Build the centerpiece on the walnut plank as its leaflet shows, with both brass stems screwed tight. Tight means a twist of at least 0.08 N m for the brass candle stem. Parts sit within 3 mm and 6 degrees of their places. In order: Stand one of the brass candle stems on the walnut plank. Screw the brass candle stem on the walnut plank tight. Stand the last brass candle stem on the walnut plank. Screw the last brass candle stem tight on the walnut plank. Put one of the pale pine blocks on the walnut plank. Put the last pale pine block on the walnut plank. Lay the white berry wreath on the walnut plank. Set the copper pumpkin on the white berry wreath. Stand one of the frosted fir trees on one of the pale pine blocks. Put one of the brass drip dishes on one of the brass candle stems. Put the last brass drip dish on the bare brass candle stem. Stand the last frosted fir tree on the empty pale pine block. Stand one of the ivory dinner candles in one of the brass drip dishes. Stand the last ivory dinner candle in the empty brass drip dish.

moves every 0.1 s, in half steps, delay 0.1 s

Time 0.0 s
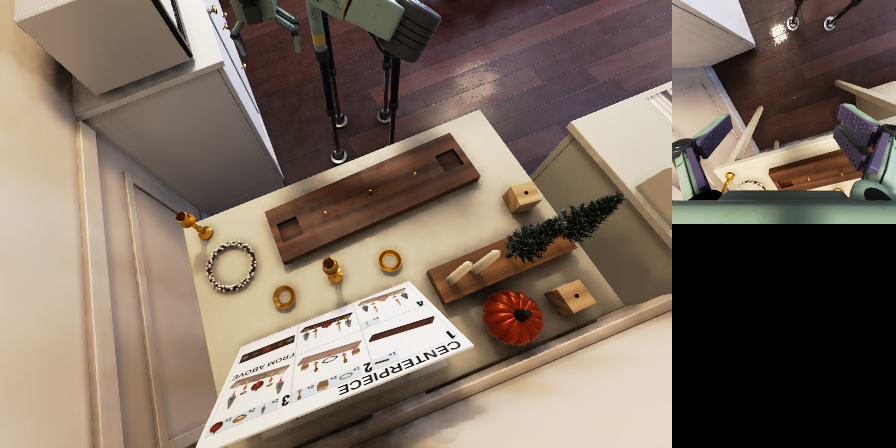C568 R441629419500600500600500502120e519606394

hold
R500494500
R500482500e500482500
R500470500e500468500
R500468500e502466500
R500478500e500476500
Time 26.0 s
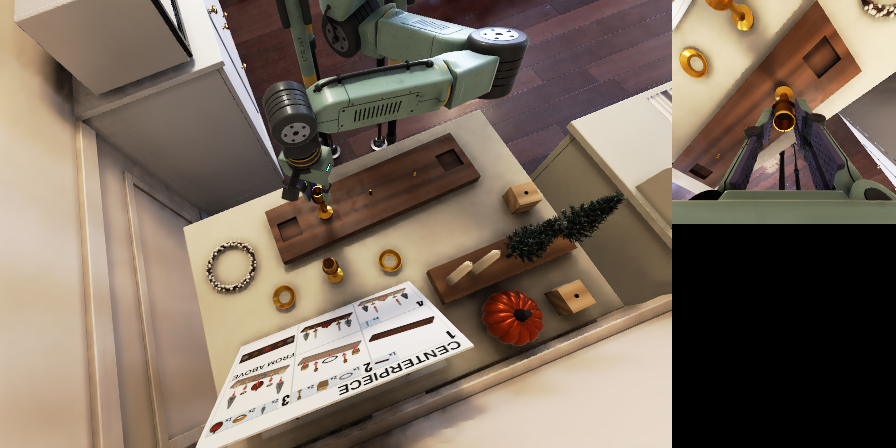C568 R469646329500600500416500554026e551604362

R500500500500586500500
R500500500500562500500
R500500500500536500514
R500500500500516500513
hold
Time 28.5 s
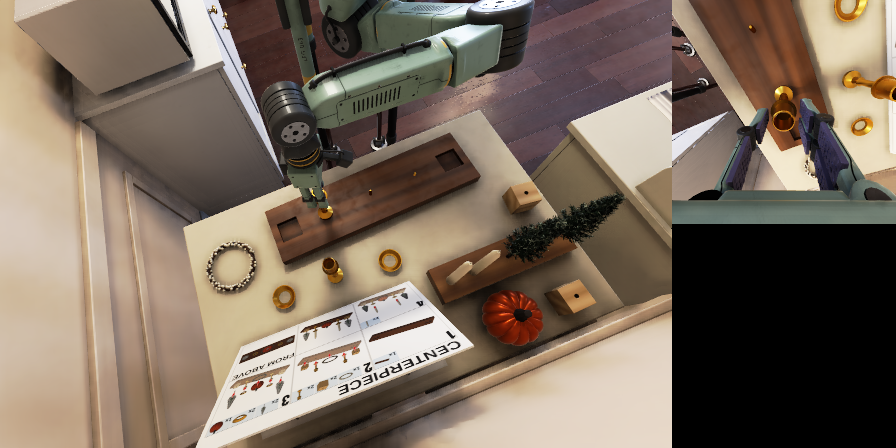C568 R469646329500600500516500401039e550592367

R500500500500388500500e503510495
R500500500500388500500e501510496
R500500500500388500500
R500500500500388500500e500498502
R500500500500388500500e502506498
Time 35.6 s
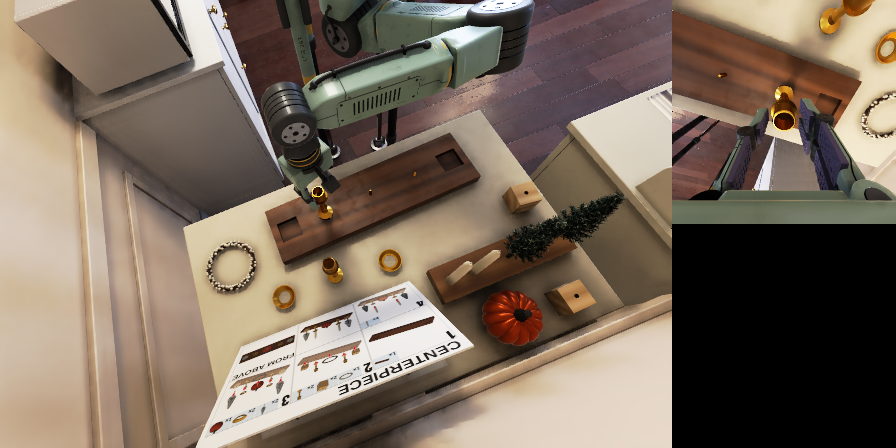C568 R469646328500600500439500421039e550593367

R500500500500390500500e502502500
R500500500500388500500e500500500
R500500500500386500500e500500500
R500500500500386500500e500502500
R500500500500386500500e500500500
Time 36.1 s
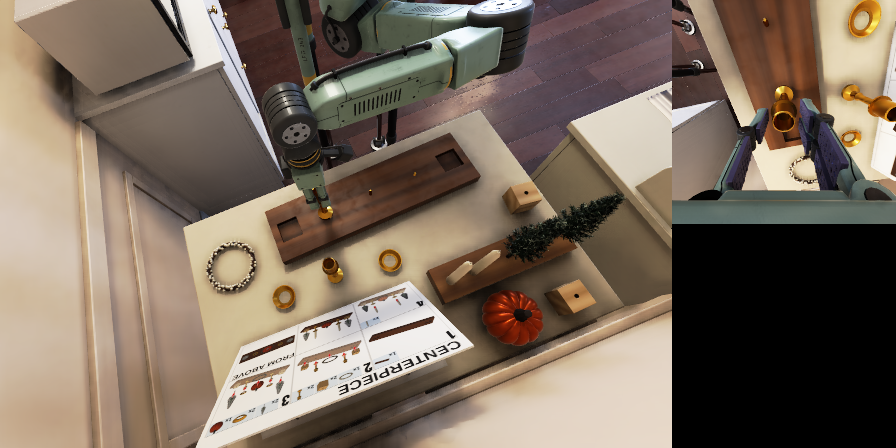C568 R469646329500600500535500406039e550593367

R500500500500386500500e500500500
R500500500500386500500e500500500
R500500500500386500500e500502498
R500500500500386500500e502502500
R500500500500390500500e500502500
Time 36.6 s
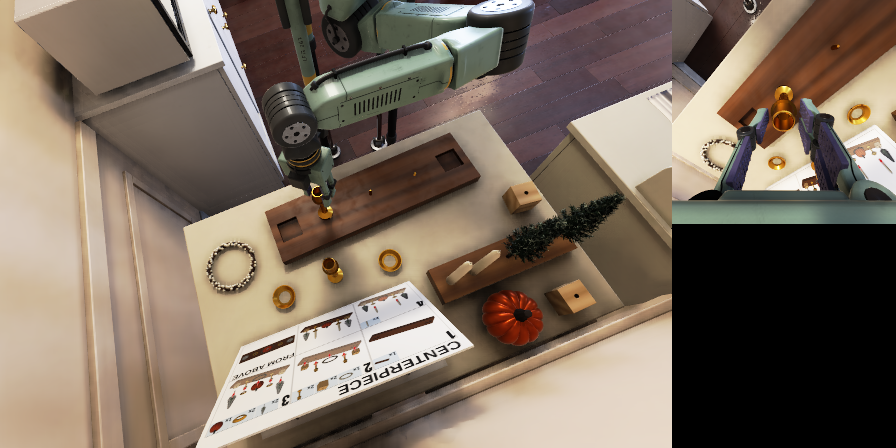C568 R469646329500600500598500483039e550593367

R500500500500388500500e500500500
R500500500500386500500e500500500
R500500500500390500500
R500500500500408500500e500506498
R500498500500436500500
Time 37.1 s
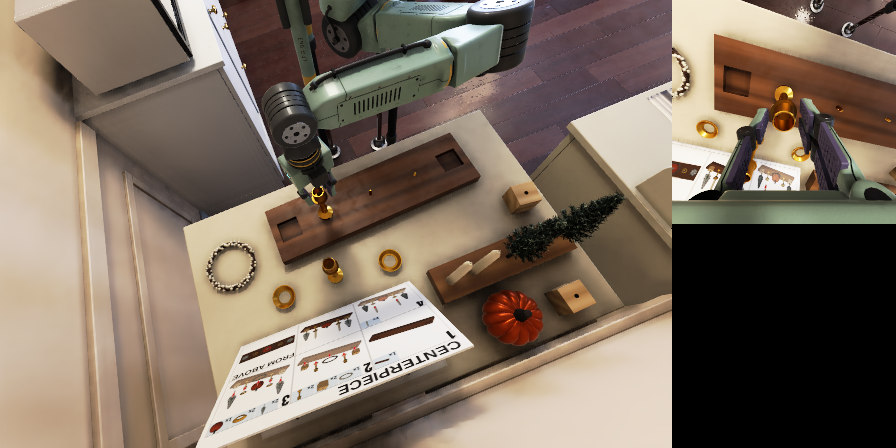C568 R469646329500600500571500571039e550592367

R500502500500462500500
R500500500
hold
hold
hold
R500500500500500500477
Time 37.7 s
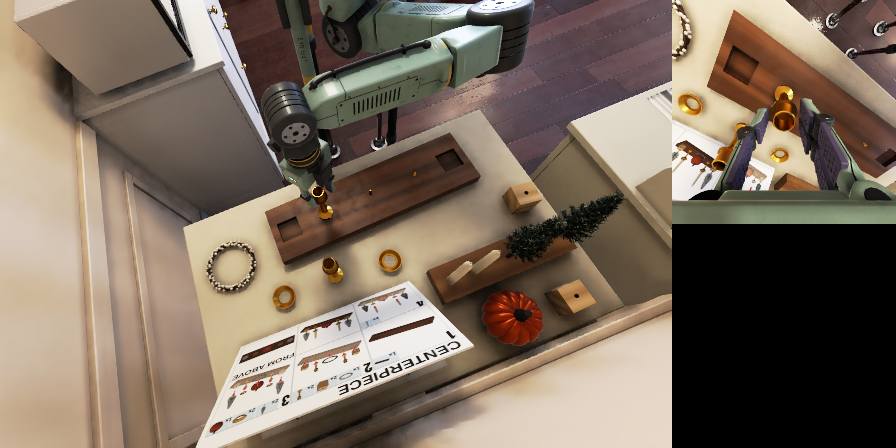C568 R469646329500600500558500582039e550592367

hold
hold
hold
hold
hold
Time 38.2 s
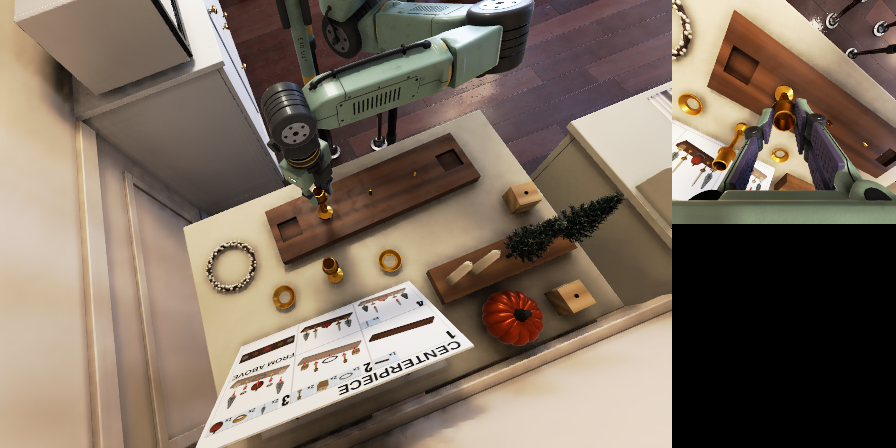C568 R469646328500600500558500582026e550592367

hold
hold
R500500500500508500500
R500500500500524500500
R500500500500548500500
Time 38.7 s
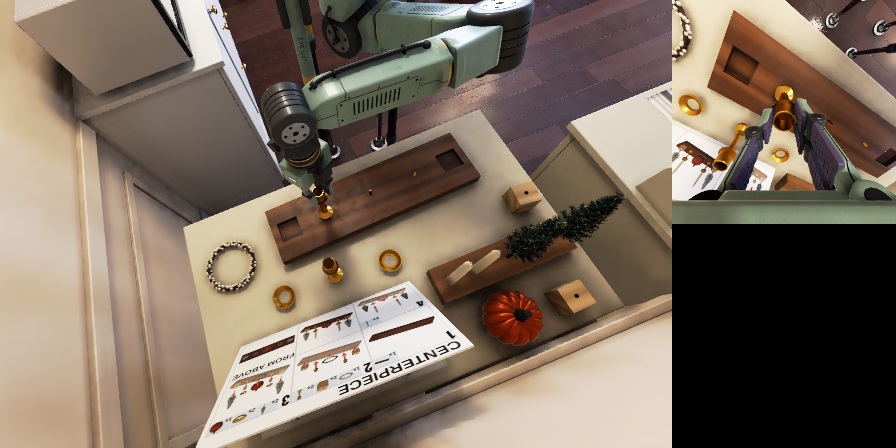C568 R469646328500600500561500579026e550593366

R500500500500578500500
R500500500500600500500
R500500500500610500500e501542484
R500500500500610500500e501512496
R500500500500612500500e502502500
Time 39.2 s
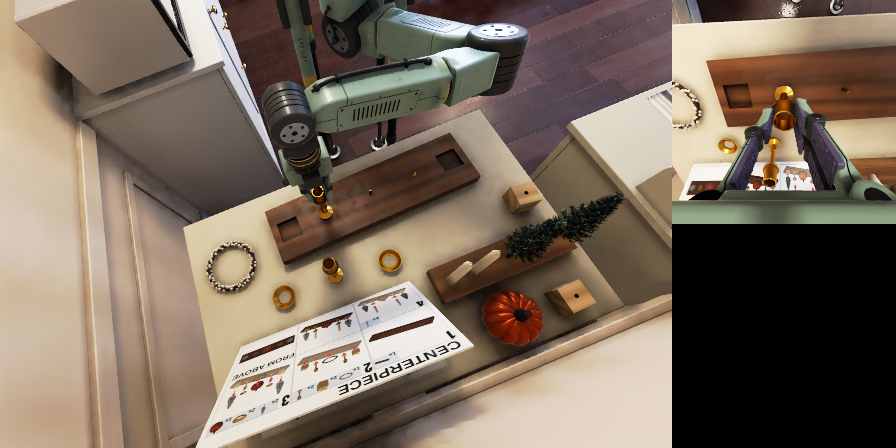C568 R469646329500600500599500511026e551602363

R500500500500612500500e500502500
R500500500502614500500e500500500
R500500500500612500500e500506498
R500500500500612500500e500496502
R500500500500610500500e500504498
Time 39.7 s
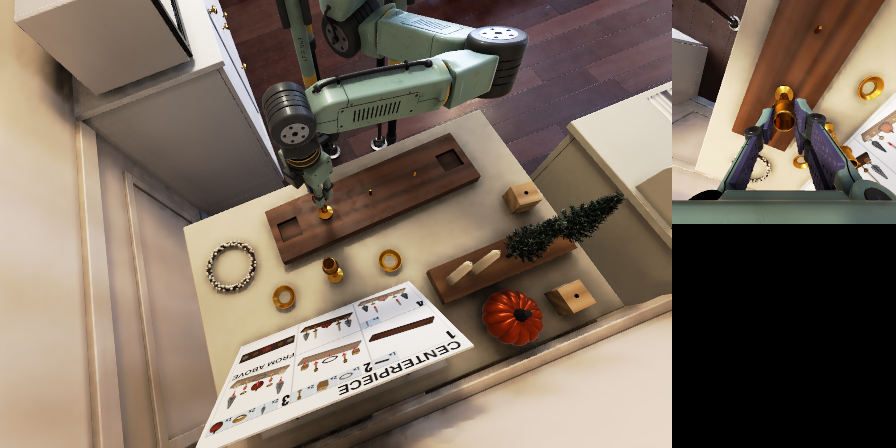C568 R469646329500600500561500420026e551602363

R500500500500612500500e500496502
R500500500500614500500e500500500
R500500500500614500500e500500500
R500500498500612500500e500500500
R500500500500614500500e497506496
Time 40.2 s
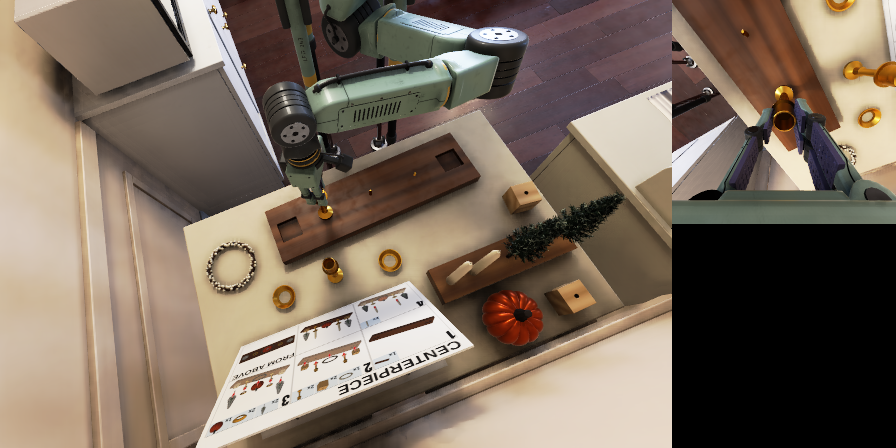C568 R469646329500600500463500407026e551602363

R500500500500612500500e500500500
R500500500500612500500e500504498
R500500500500612500500e500494502
R500500500500612500500e500500500
R498500500500614500500e500500500
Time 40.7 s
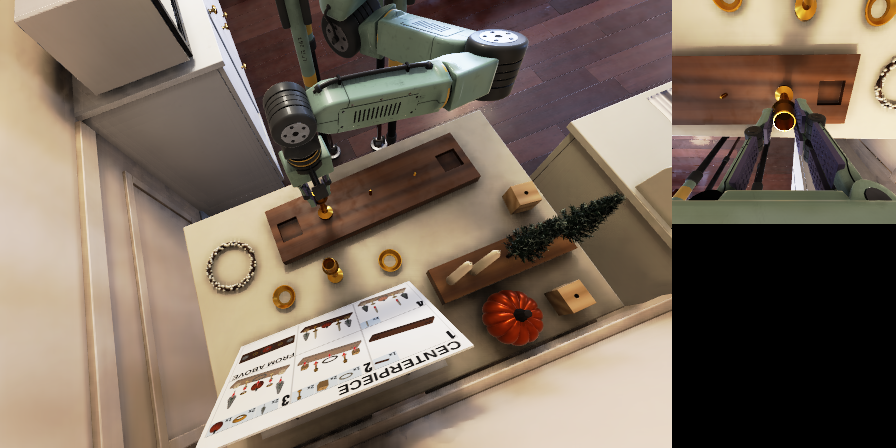C568 R469646329500600500402500483026e551602363

R498500500500614500500e498496500
R498500500500610500500
R500500500500608500500e496526489
R500500500500592500500
R498500500500566500500
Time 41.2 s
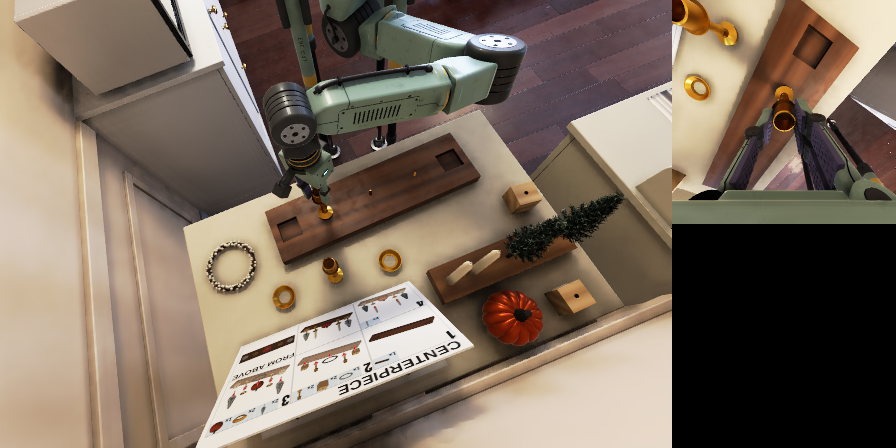C568 R469646329500600500433500574026e550606361

R498500500500536500514
R498500500500516500513
hold
hold
hold
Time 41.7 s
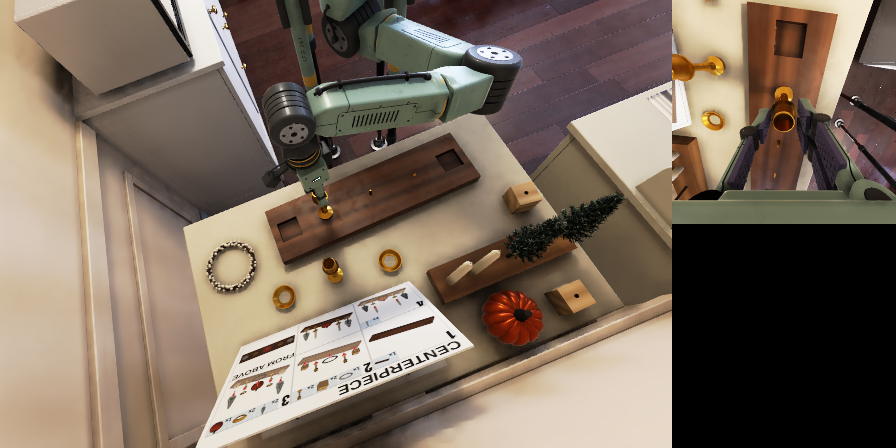C568 R469646329500600500452500588039e550609360

hold
R502500500500490500500
R502500500500476500500e503488506
R500500500500452500500
R498500500500422500500e504470511
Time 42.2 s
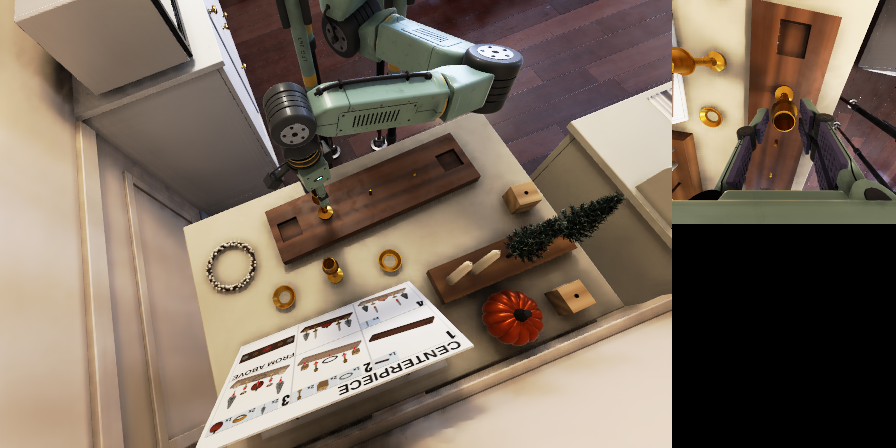C568 R469646328500600500442500581039e550607361

R500500500500400500500
R500500500500392500500e505460517
R500500500500390500500
R500500500500386500500e499456518
R500500500500388502500
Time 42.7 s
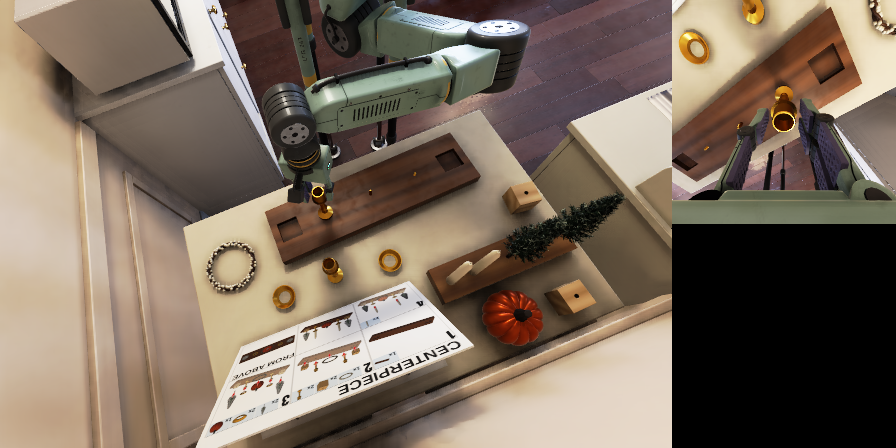C568 R469646329500600500400500502039e550596365

R502500500500388500500e502480510
R500498500500386500500
R500500500500388500500e499490504
R500500500500386500500e500498502
R500500500500388500500e500502500
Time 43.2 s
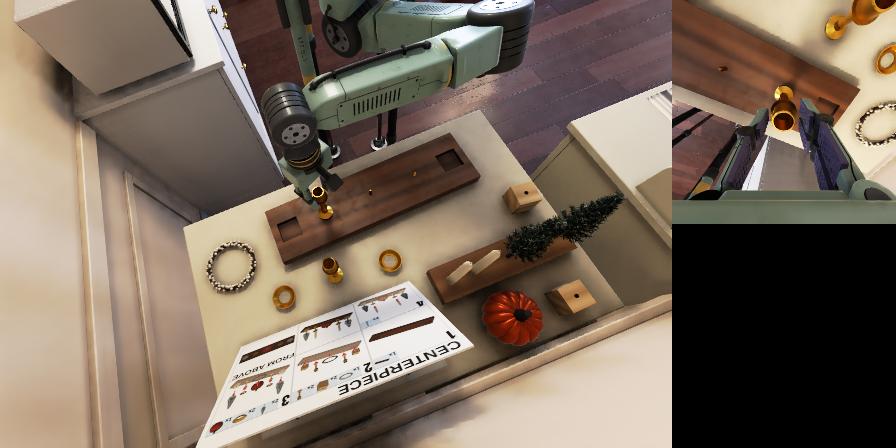C568 R469646329500600500447500415039e550592367

R500500500500388500500e500502500
R500500500500390500500e500500500
R500500500500388500500e500500500
R500500500500388500500e500500500
R500500500500390500500e500500500
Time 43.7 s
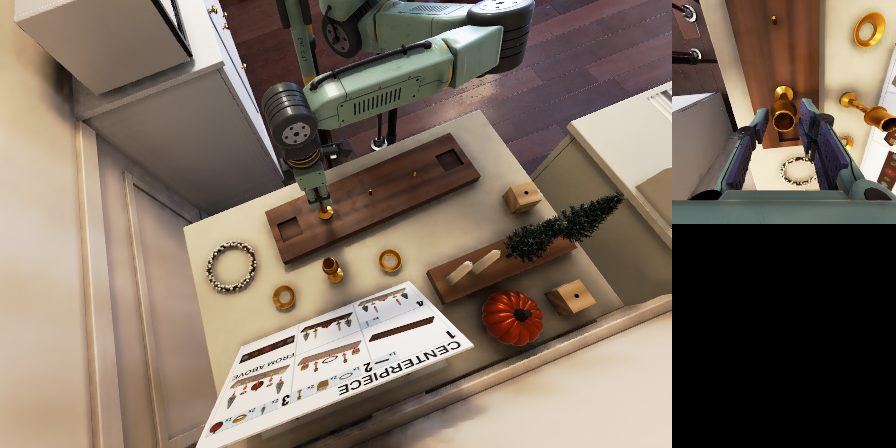C568 R469646329500600500545500411039e550592367

R500500500500386500500e500500500
R500500500500388500500e500502498
R500500500500386500500e502502500
R500500500500388500500e500500500
R500500500500386500500e500500500
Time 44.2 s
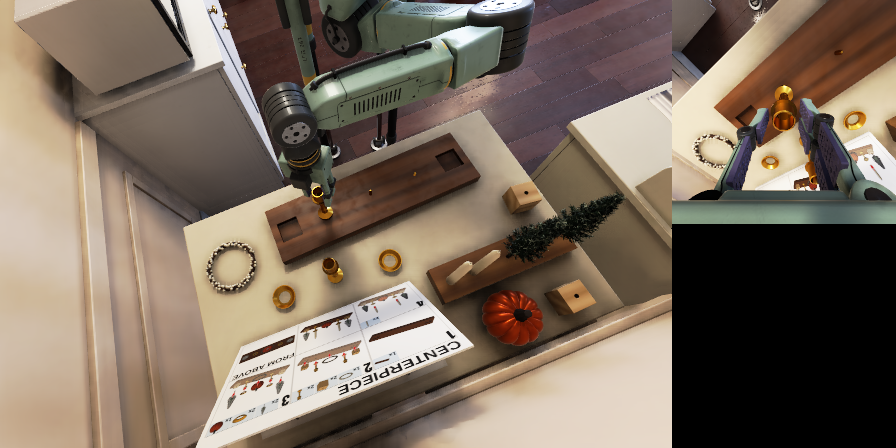C568 R469646329500600500600500493039e550592367

R500500500500390500500e500500500
R500500500500394500500e500500500
R500500500500408500500e501510496
R500500500500436500500
R500500500500464500500
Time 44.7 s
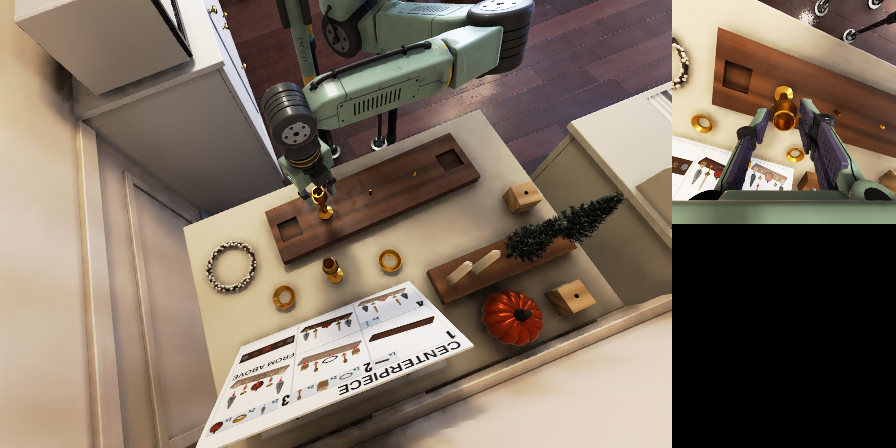C568 R469646329500600500566500575039e550593366

R500500500500484500500
hold
hold
hold
R500500500500500500477
hold
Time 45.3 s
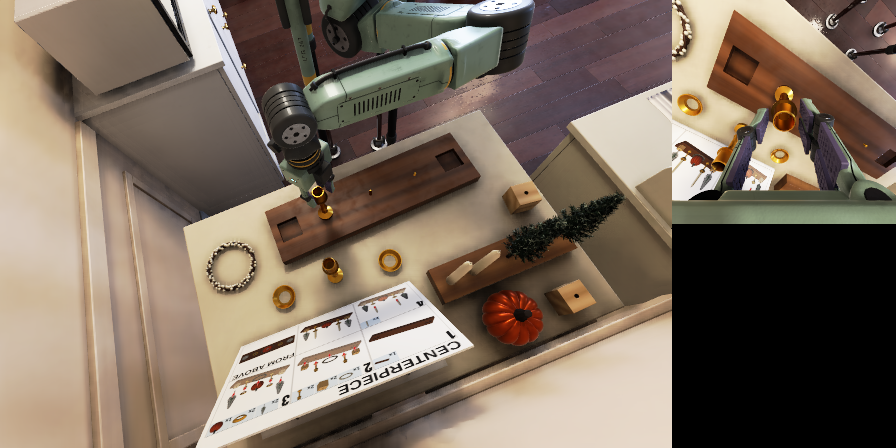C568 R469646329500600500558500582039e550592367

hold
hold
hold
hold
hold
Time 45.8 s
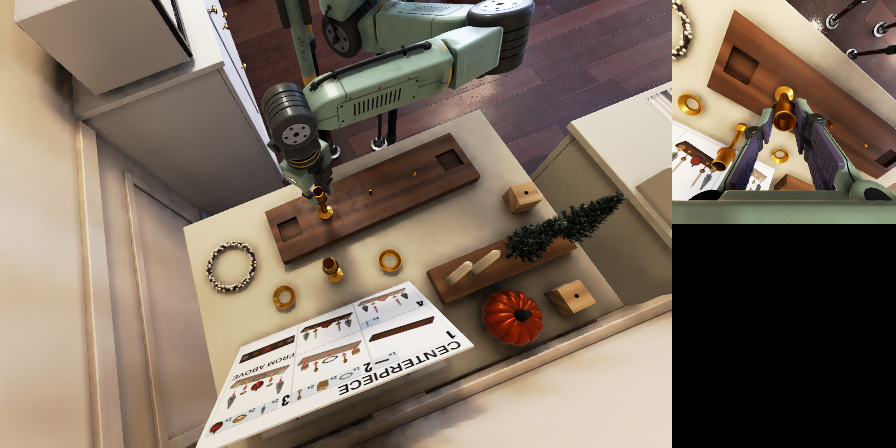C568 R469646328500600500557500582026e550592367

hold
R500500500500510500500
R500500502500524500500
R500500502500550500500
R500500500500578500500
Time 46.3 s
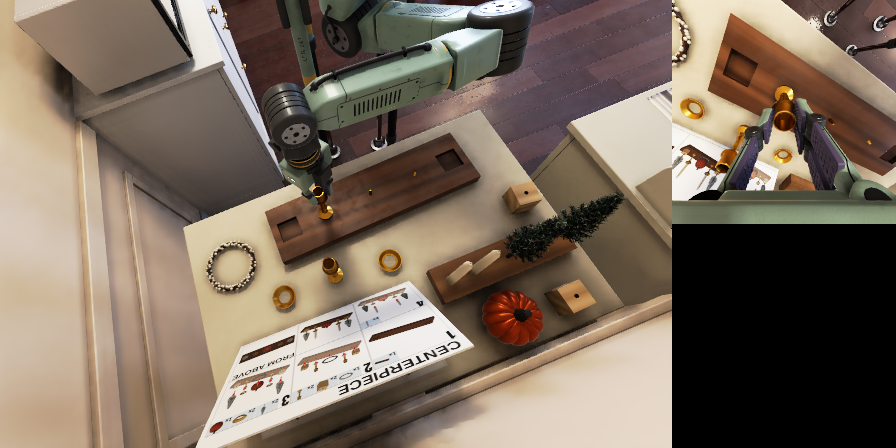C568 R469646328500600500567500574026e551595366

R500500500500600500500e501538485
R500500500500608500500
R500500500500610500500e500522492
R500500500500614500500e500504498
R500500500500612500500e502508498
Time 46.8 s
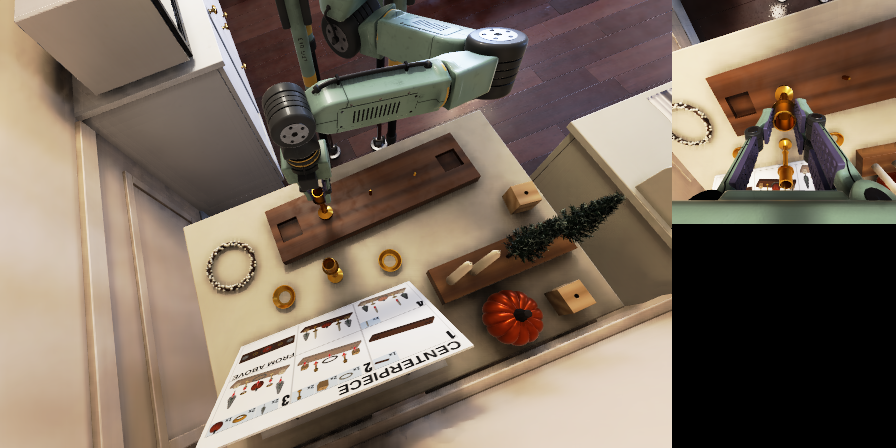C568 R469646329500600500600500491026e551602363

R500500500500614500500e500496502
R500500500500614500500e500500500
R500500500500612500500e500496502
R500500500500610500500e500502500
R500500500500612500500e500502500
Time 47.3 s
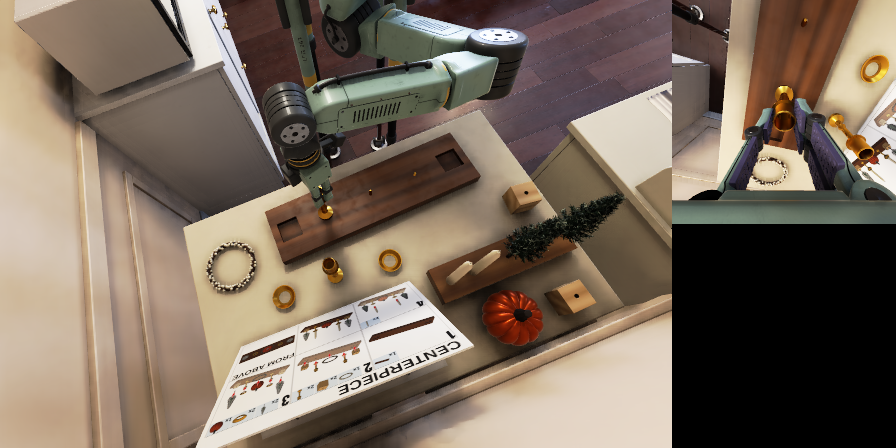C568 R469646329500600500543500410026e551602363

R500500498500612500500e500498500
R500500498500612500500e502506498
R500500498500614500500e500494502
R500500498500614500500e500504498
R500500500500610500500e500496502
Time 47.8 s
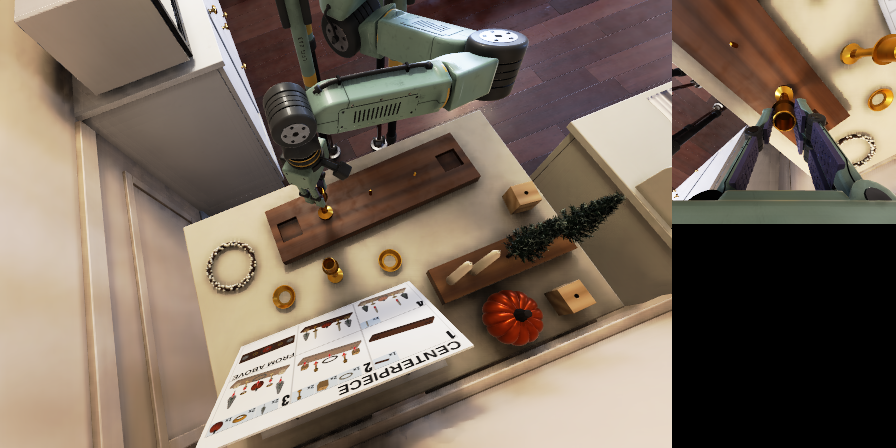C568 R469647329500600500445500416026e551602363

R500500500500612500500e498502498
R498500500500614500500e500500500
R498500498500612500500e500498500
R498500500500614500500e497504496
R500500500500612500500e500500500
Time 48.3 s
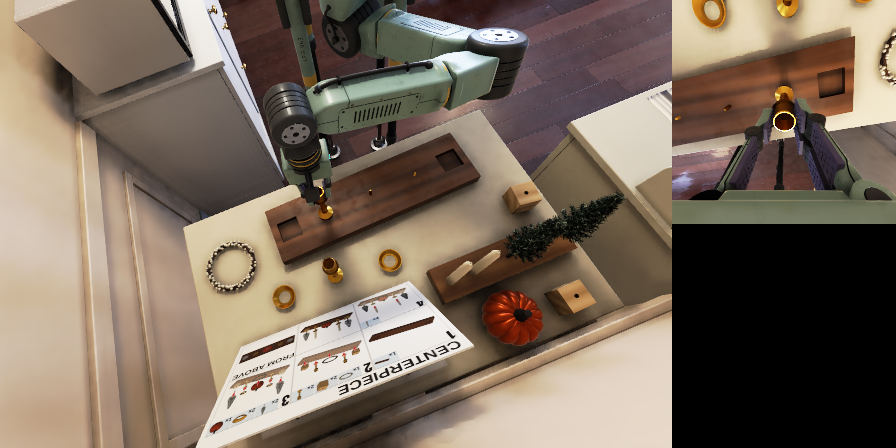C568 R469647329500600500400500503026e550602362

R500500500500614500500e502506500
R500500500500608500500e498520492
R498500500500592500500
R500500500502568500500e498520492
R500500500500538500500
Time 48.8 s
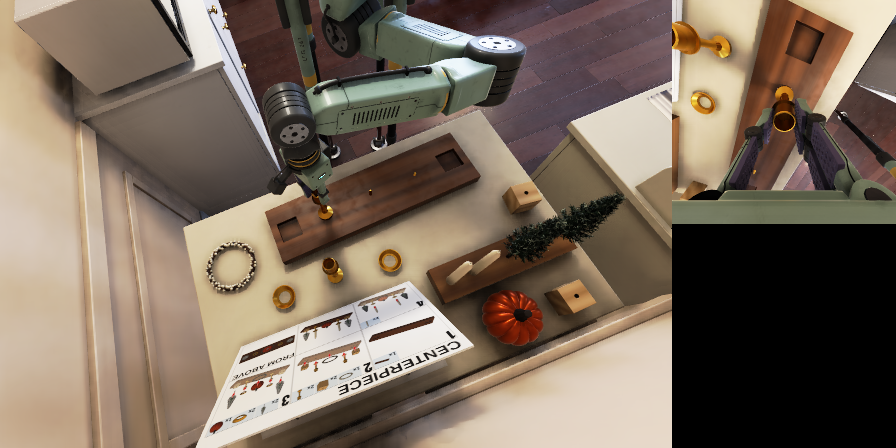C568 R469646328500600500442500581027e550607361

R498500500500516500500
hold
hold
R500500500500502500515
R500500500500502500513
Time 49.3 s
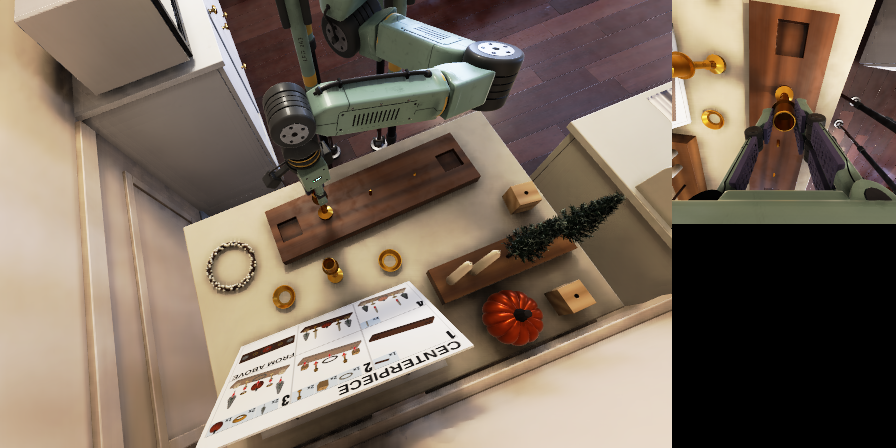C568 R469646328500600500451500587026e550607361

hold
hold
hold
hold
R500494500
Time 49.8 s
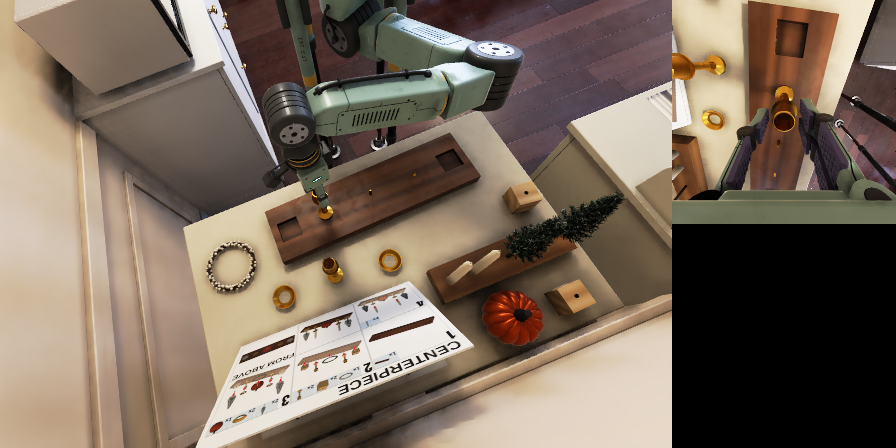C568 R469646328500600500452500588039e550607361

R500482500
R500466498500498500500
R501450496500494500500
R502442479500486500509e485466499
R505440450500474500500e479458496
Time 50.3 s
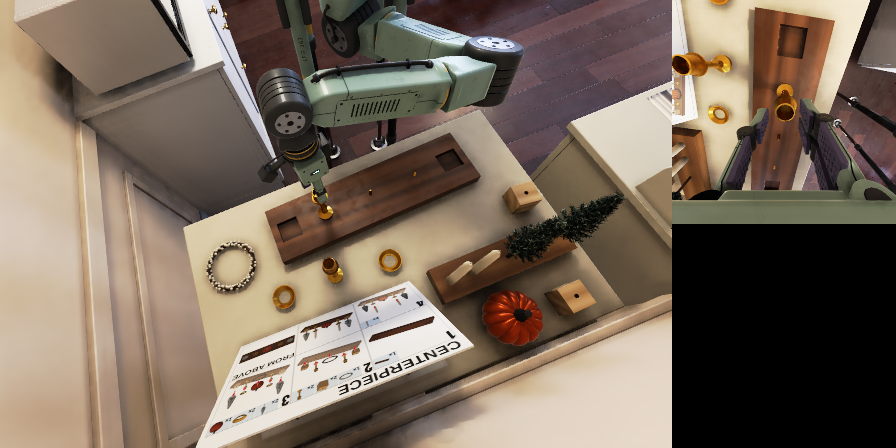C568 R469637327500600500448500585041e548602361

R508454423500466500500e471464489
R512476404500464500500e468478484
R515502397500464500500e467494478
R515524397498462500500e469506475
R514544406498464500500e473514477
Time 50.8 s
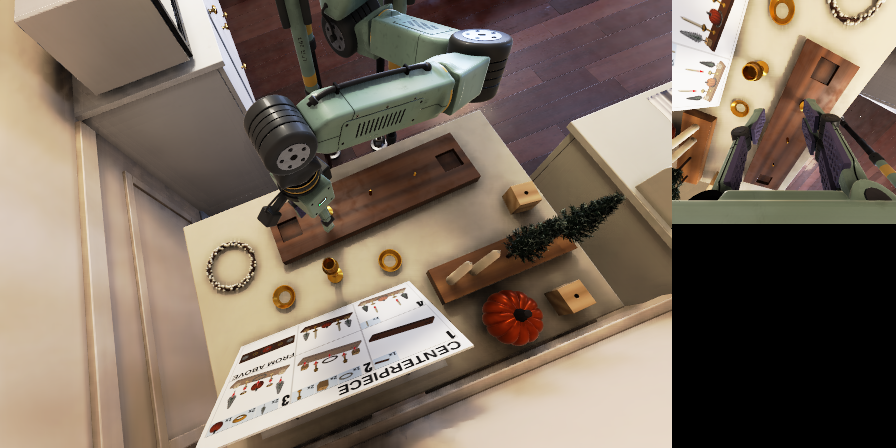C568 R472632303500600501423499564048e540598356

R513556420498466498500
R507552444498476498500
R502540469498486500500
R503528485
R501516496498498500500
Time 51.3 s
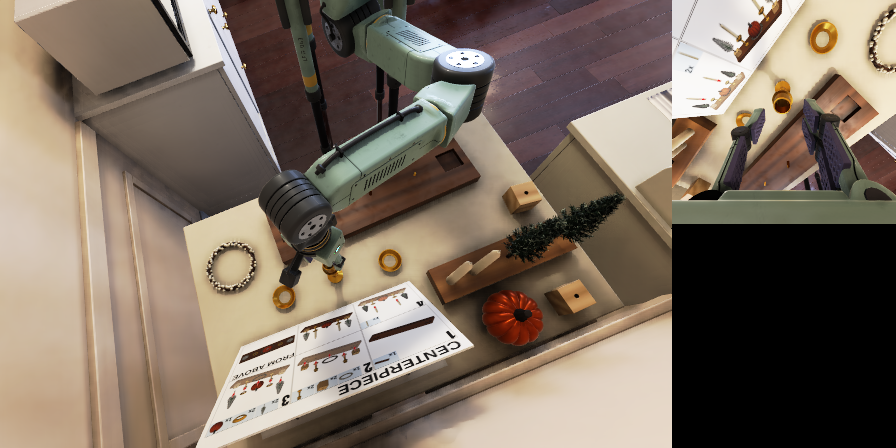C568 R474643290500600501412499548048e536603352

R500508498
hold
hold
hold
R500510502
R502522502498500498500
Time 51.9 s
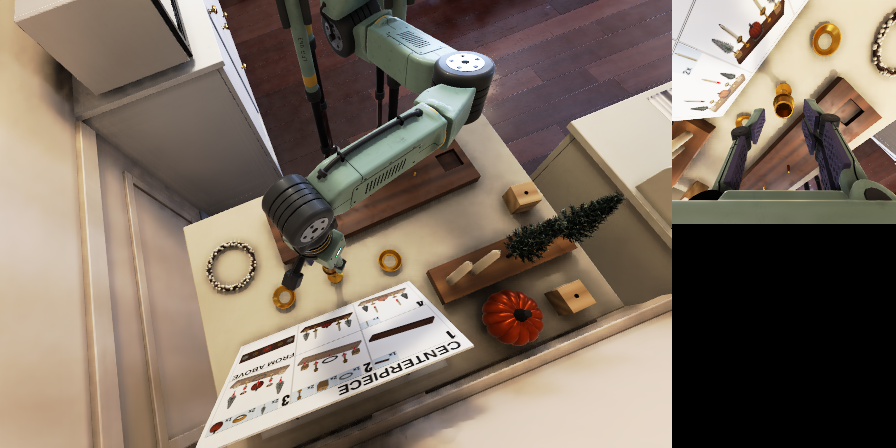C568 R474645290500600500412500548048e537604352

R502534502
R500538500e509512502
R500534500
R500526500
R500514500
